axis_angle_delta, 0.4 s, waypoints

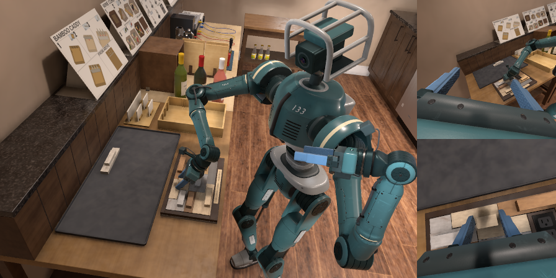R 467 -123 46, 47 -27 -84, -50 -87 0, 52. L 288 292 496, 63 -74 -24, -75 -50 -43, 110. Base. Camera 778 726 982, -35 -71 -61, -92 39 8

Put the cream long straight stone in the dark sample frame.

right position: 1.3 -1.4 4.6; rotation: -0.09 -0.13 0.99 0.5; gripper: 9.2
left position: 0.0 0.0 0.0
base: 0.0 0.0 0.0
